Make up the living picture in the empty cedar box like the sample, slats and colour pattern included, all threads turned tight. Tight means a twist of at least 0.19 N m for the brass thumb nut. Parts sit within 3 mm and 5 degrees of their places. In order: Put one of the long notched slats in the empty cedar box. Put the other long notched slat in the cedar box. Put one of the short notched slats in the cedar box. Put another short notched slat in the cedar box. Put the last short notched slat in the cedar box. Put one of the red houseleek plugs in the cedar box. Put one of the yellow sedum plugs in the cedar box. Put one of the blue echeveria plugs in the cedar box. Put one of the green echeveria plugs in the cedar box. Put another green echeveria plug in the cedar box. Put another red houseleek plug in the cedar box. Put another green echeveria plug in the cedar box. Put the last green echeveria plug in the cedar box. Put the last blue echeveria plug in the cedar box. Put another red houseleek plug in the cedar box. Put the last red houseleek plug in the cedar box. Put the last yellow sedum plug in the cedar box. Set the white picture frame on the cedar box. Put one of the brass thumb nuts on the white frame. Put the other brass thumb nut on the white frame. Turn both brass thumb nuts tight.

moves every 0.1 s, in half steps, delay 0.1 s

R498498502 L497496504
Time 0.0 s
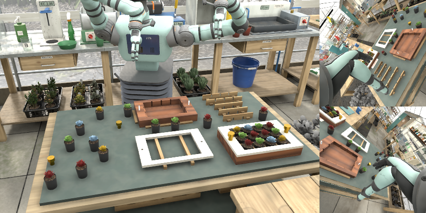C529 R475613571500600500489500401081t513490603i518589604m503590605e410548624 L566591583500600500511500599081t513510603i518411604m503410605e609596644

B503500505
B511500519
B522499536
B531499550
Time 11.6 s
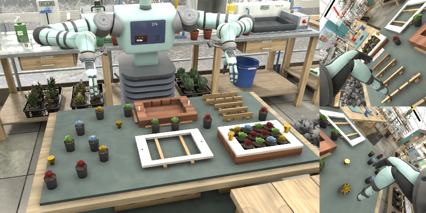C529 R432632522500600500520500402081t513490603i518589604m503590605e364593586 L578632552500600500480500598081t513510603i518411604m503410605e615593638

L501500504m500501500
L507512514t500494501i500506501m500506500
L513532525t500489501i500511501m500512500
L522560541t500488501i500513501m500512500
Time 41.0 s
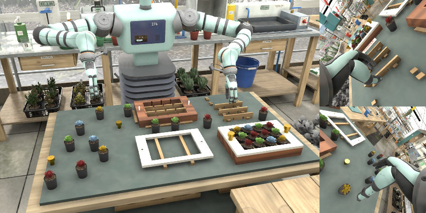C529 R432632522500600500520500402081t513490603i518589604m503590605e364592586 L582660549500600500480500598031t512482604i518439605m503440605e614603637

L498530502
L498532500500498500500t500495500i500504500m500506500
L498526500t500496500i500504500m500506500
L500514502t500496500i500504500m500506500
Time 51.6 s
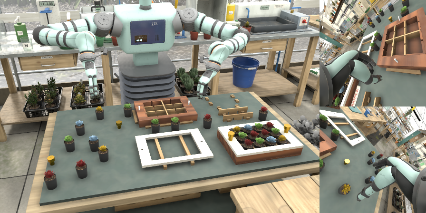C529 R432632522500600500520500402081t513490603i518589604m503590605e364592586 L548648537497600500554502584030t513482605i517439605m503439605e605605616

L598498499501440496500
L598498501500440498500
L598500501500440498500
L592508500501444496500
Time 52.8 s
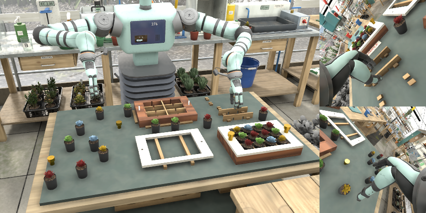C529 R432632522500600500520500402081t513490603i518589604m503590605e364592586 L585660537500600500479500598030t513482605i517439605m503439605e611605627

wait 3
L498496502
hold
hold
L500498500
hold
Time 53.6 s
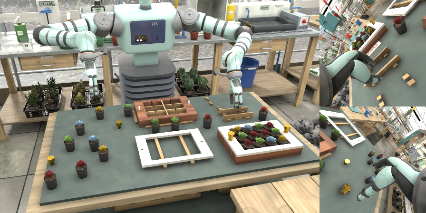C529 R432632522500600500520500402081t513490603i518589604m503590605e364592586 L585660537500600500479500598030t513482605i517439605m503439605e611605627

L500500502t500496500i500503500m500503500
L500514502t500494500i500505500m500505500
L500528502t500494500m500505500
L500530502500500500500t500495500i500505500m500505500
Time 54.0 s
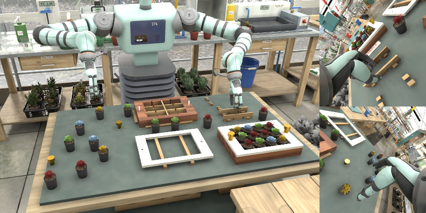C529 R432632522500600500520500402081t513490603i518589604m503590605e364592586 L585662536500600500479500598025t513479605i517442605m503442605e610606627

L500526502t500496500i500505500m500505500
L500514502t500496500i500505500m500505500
L500502502t500495500i500505500m500506500
Lt500495500i500505500m500506500
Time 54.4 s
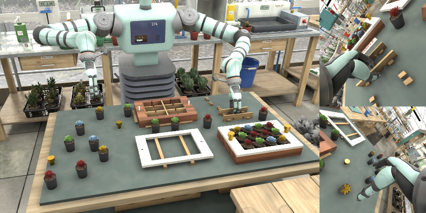C529 R432632522500600500520500402081t513490603i518589604m503590605e364592586 L585668536500600500479500598013t513474605i517448605m503448606e609610627

Lt500495500i500505500m500506500
Lt500495500i500506500m500506500
Lt500495500i500506500m500503500
Lt500497499i500502499m500502499
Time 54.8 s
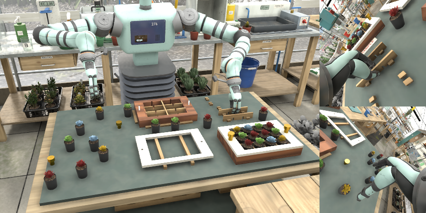C529 R432632522500600500520500402081t513490603i518589604m503590605e364592586 L585668536500600500479500598003t513469605i517453606m503454606e609610627

L500494502t500493497i500503498m501503498
L500482502t501489495i500506496m501504497
L502464502t501487495
L502440502t501488496m500504498
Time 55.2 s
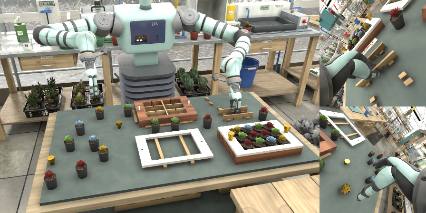C529 R432632522500600500520500402081t513490603i518589604m503590605e364592586 L585666536500600500479500598001t513469605i518455606m504455606e609609627

L495420503500502500500i499506497
L483410503500510500500t501490497
L467414504500522500500
L440446504502538500500
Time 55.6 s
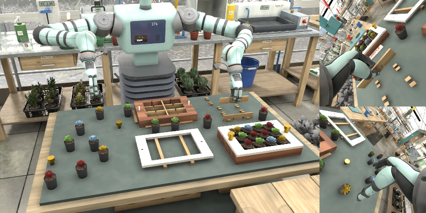C529 R432632522500600500520500402081t513490603i518589604m503590605e364592586 L583651536500600500483500598000t513467604i518454605m503454606e611601627

L419480506502554500500
L409496506500562502500
L407500506500562502500
L407500506500562500500
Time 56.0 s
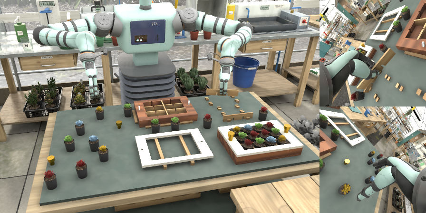C529 R432632522500600500520500402081t513490603i518589604m503590605e364592586 L567644537500600500520500598000t514467604i517454605m503455606e610600624

L407500508500562500500
L407500508500562502500
L407498506500562502500
L409500506500562502500
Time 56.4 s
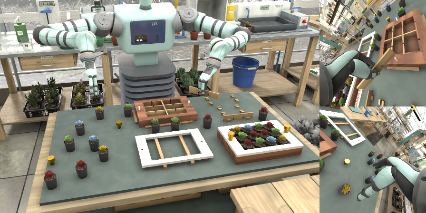C529 R432632522500600500520500402081t513490603i518589604m503590605e364592586 L546645538501600500562500578000t514467604i517454605m503455606e604604615

L409500508500562500500
L409500508500560500500
L413506507500556500500
L438528506500542500500
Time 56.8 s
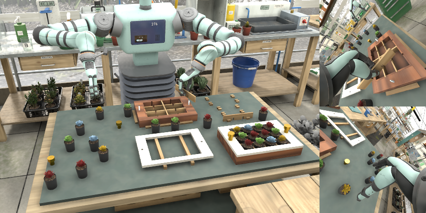C529 R432632522500600500520500402081t513490603i518589604m503590605e364592586 L526645539501600500591499541000t514467604i517454605m503455606e594608603

L467550504500524502500
L487546504500510502500
L499532504
L503514505
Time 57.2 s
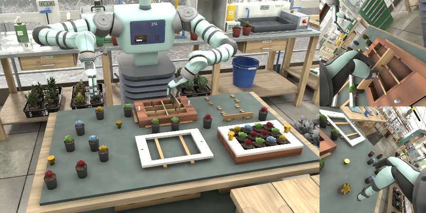C529 R432632522500600500520500402081t513490603i518589604m503590605e364592586 L516654539500600500598500520000t514467604i517454605m503455606e586614598

L502502502
hold
hold
L502498502
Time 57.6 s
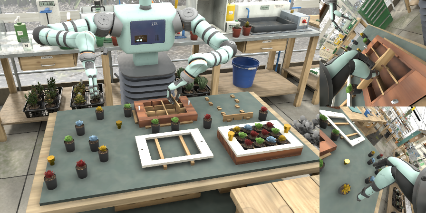C529 R432632522500600500520500402081t513490603i518589604m503590605e364592586 L517656539500600500598500521000t514467604i517454605m503455606e585616598

hold
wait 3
Lt500490496
hold
L504496503
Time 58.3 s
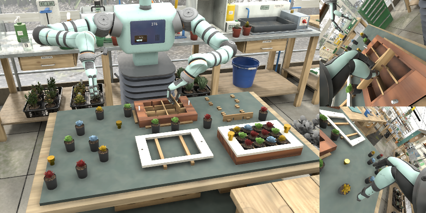C529 R432632522500600500520500402081t513490603i518589604m503590605e364592586 L517656539500600500598500521000t514467604i517454605m503455606e585616598

hold
hold
hold
L501502504499508504500
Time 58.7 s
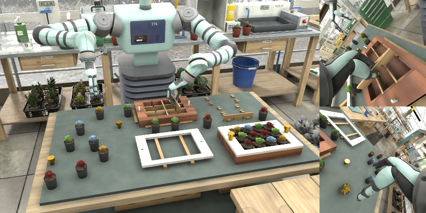C529 R432632522500600500520500402081t513490603i518589604m503590605e364592586 L517656539500600500598500521000t513467604i517454605m503455606e586615598

L501506506497514505500
L501504504497512505500
L501502504499510504500
L502502502
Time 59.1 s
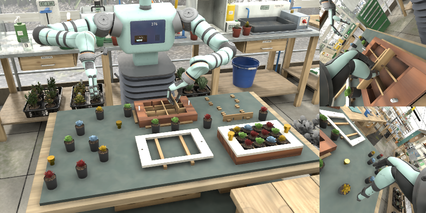C529 R432632522500600500520500402081t513490603i518589604m503590605e364592586 L517658540496600499599504513000t513467604i517454605m503455606e585617599

L502502502502500500500
L500500502502500500500
L500500502502500500500
hold
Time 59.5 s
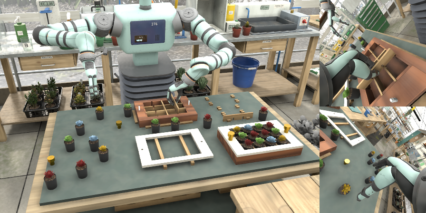C529 R432632522500600500520500402081t513490603i518589604m503590605e364592586 L517659540496600500599504511000t513467604i517454605m503455606e585618599

L504498503
L504500501496500499500
L502502498494500499500t499491497
L500500500494500499500
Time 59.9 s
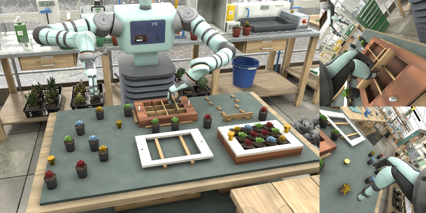C529 R432632522500600500520500402081t513490603i518589604m503590605e364592586 L517659539496600499599504511000t513467604i517454605m503455606e585618599

L498500502
L502500502498500500500
L504500503498500500500
L501500504
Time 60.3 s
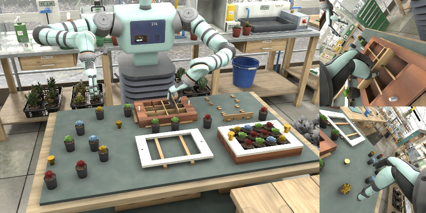C529 R432632522500600500520500402081t513490603i518589604m503590605e364592586 L517660539497600497599503511000t513467604i517454605m503455606e585619599

L501500504498500500500
L501498504
hold
hold
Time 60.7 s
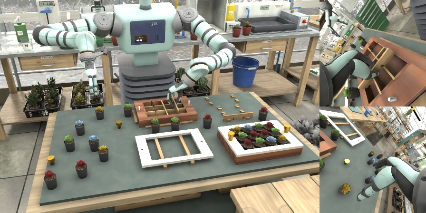C529 R432632522500600500520500402081t513490603i518589604m503590605e364592586 L517660539497600496599503511001t513467604i517454605m503455606e585619600

L500494502
L500492502500498502500
L500492502
L500494502500498500500
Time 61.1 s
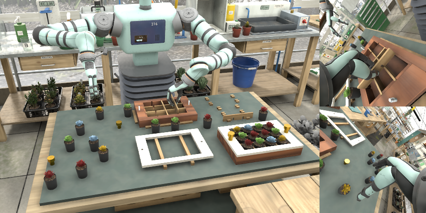C529 R432632522500600500520500402081t513490603i518589604m503590605e364592586 L517659539497600496599504512001t513467604i517454605m503455606e585619600

L500496502500498500500
hold
L502498502496500499500
L502500502492500498500
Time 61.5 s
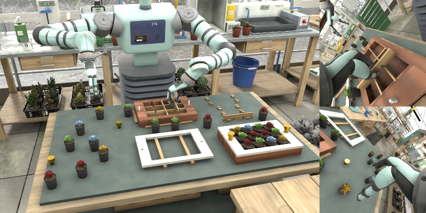C529 R432632522500600500520500402081t513490603i518589604m503590605e364592586 L517659539497600495599504513001t513467604i517454605m503455606e585619600

L499500504494498499500
hold
L502498502498502500500
L504500503498504500500
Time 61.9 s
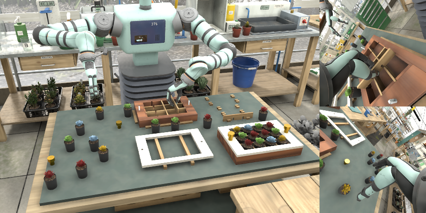C529 R432632522500600500520500402081t513490603i518589604m503590605e364592586 L517660539498600492599503513001t513467604i517454605m503455606e586620600

L503500505498502500500
L499498504498498500500
L499498504t501491497
hold
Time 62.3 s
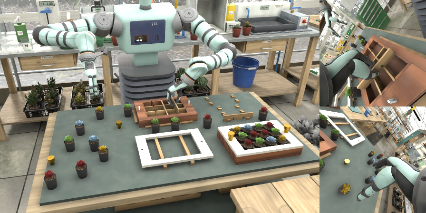C529 R432632522500600500520500402081t513490603i518589604m503590605e364592586 L517660540498600491599503513001t513467604i517454605m503455606e586620601

hold
hold
L500502500504500501500
L500506500506500501500
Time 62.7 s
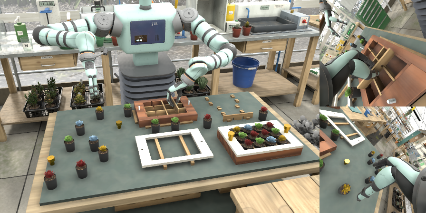C529 R432632522500600500520500402081t513490603i518589604m503590605e364592586 L517660540498600491599503513001t513468604i517454605m503455606e586620601

L502506500
L502506502
L502504502
L500502502
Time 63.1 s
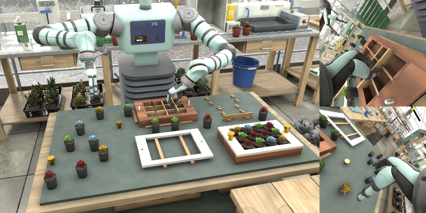C529 R432632522500600500520500402081t513490603i518589604m503590605e364592586 L517662539498600493599503513001t513468604i517454605m503455606e585621601

L502502502
L503502505
L501506504
L500510502
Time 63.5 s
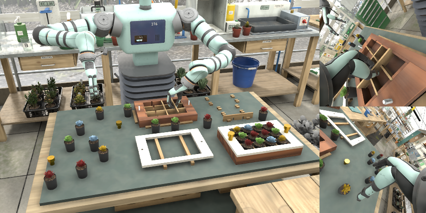C529 R432632522500600500520500402081t513490603i518589604m503590605e364592586 L517663540498600493599503513001t513467604i517454605m503455606e585621601

L502510502
L502508502
hold
L502500502
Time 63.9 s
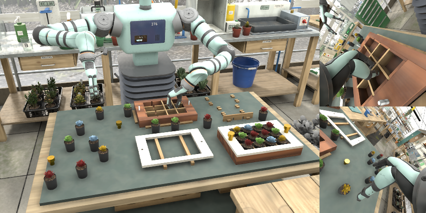C529 R432632522500600500520500402081t513490603i518589604m503590605e364592586 L517666540498600493599503513001t513468604i517454605m503455606e585623601

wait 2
Lt500493498i500505498
L502500502t500498499i500502499m500501499
Lt500501500i500499500m500499500
Lt500501500i500499500m500498500
Lt500502500i500498500m500498500
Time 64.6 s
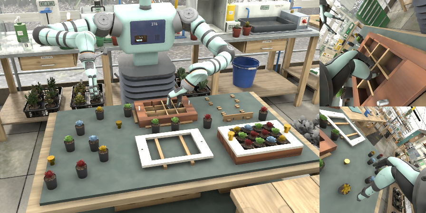C529 R432632522500600500520500402081t513490603i518589604m503590605e364592586 L517667540498600493599503513003t513469604i517453605m503454606e585623601

L500496502t500502500i500497500m500497500
L500494502t500506500i500494500m500493500
L502490502t500511500i500489500m500488500
L502476502t500510500i500490500m500489500
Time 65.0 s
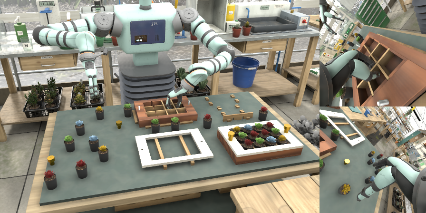C529 R432632522500600500520500402081t513490603i518589604m503590605e364592586 L517666540498600493599503513012t513473604i518448605m503448605e584623601

L502460502t500507500
L502436502
L508420500502494500500t500502500
L536432493502474500500
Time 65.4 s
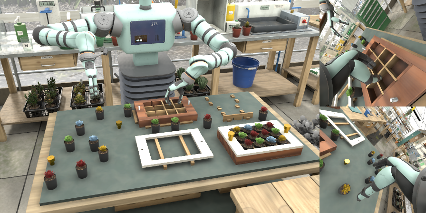C529 R432632522500600500520500402081t513490603i518589604m503590605e364592586 L517656539498600493599503514029t513481604i518440605m503439606e586618600

L568454487502456500500
L585476484502446500500
L589492481502442500500
L589498481502440500500
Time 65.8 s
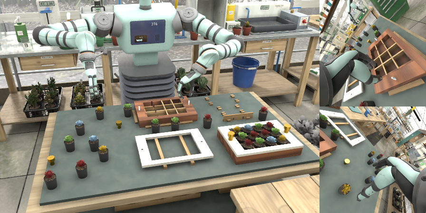C529 R432632522500600500520500402081t513490603i518589604m503590605e364592586 L532648536500600495589503546030t513482604i518440605m503439606e595611605

L587498481502440500500
L587498481502440500500
L589496481502440500500
L589496481502440500500
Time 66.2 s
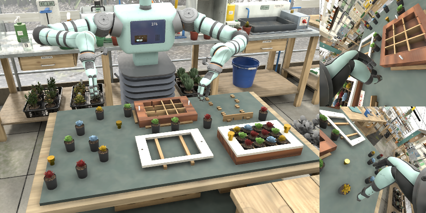C529 R432632522500600500520500402081t513490603i518589604m503590605e364592586 L549648532501600497563502577030t513482604i518440605m503439606e603607613

L589498481502440500500
L589498481502440500500
L587498483502442500500
L587500483502442500500
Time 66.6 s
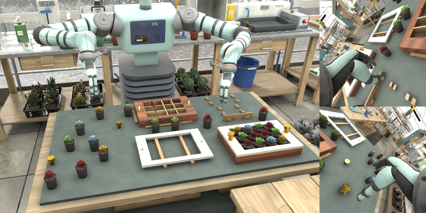C529 R432632522500600500520500402081t513490603i518589604m503590605e364592586 L569648528500600499522501598030t513482604i518440605m503439606e606604618

L583508482502444500500
L558534487500460500500
L530556494500478500500
L510552500
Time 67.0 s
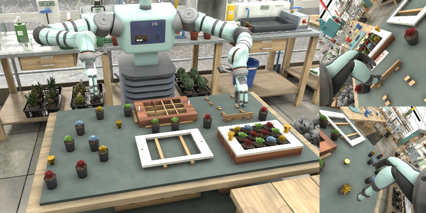C529 R432632522500600500520500402081t513490603i518589604m503590605e364592586 L587653524499600500482500598030t513482604i518440605m503439606e606604618

L502532502498498498500
L497514504
hold
hold
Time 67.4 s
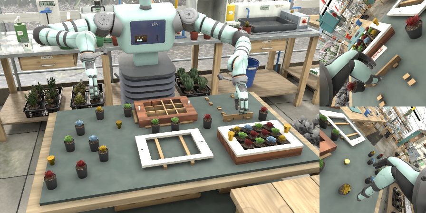C529 R432632522500600500520500402081t513490603i518589604m503590605e364592586 L588660524500600500480500598030t513482604i518440605m503439606e605608618

hold
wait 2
L500514500t500497500i500502500m500503500
L500530500t500495500i500505500m500506500
L500532502t500495500
